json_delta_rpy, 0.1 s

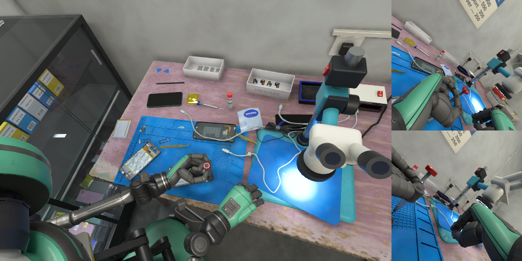R 494 46 49, 61 10 -79, 76 24 61, 0, tips 13 40 123, 21 48 125, 4 50 125, -12 51 122, -28 53 109. L 428 147 83, 75 -64 -14, -65 -76 1, 0, tips 18 -38 106, 19 -54 107, 7 -45 63, -10 -43 56, -22 -41 51. Camera 362 -77 694, 13 52 -84, 88 -45 -15

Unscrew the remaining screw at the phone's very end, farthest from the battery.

{"left": {"position": {"x": -0.4, "y": 0.3, "z": 1.9}, "rotation": {"roll": 0.0, "pitch": 0.1, "yaw": -1.4}}}
